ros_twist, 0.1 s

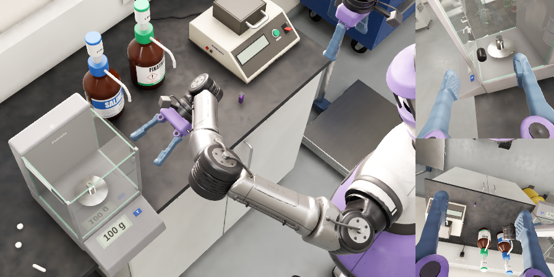R 308 11 510, 0 0 -100, 0 100 0, 100. L 562 400 198, 7 93 -37, 100 -7 3, 81. Camera -91 896 1541, 36 -40 -85, -71 -70 3

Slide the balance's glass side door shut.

right_twist: {linear: {x: 0.000, y: 0.000, z: 0.000}, angular: {x: 0.00, y: 0.00, z: 0.00}}
right_gripper: {position: 0.100}
left_twist: {linear: {x: 0.001, y: -0.165, z: 0.041}, angular: {x: 0.00, y: 0.00, z: 0.00}}
left_gripper: {position: 0.100}
